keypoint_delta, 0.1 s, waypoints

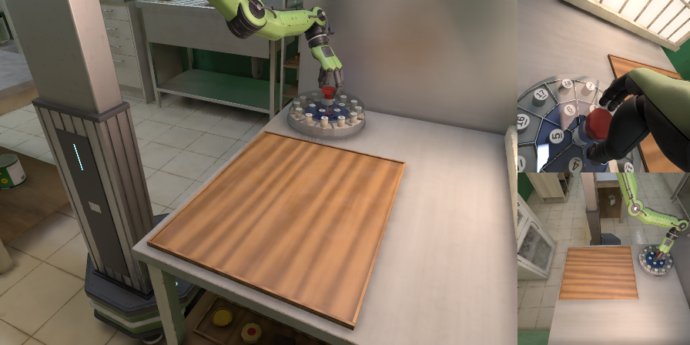R 231 445 1166, -1 100 3, 47 3 -88, 63, tips 14 8 124, 24 86 125, 6 85 125, -10 41 61. Base. Camera 568, 0 56 83, 100 1 0

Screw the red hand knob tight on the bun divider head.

R499491500508500499495500502t500500500i500500500m500500500r500499504 B500500500
